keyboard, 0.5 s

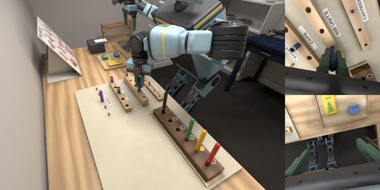R -73 290 1035, 0 100 0, -47 0 88, 110. L -5 441 623, -1 100 0, 96 1 -28, 14. Base. Camera 534, 1 63 78, 100 -2 0

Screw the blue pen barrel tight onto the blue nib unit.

L> f3 e64 x14
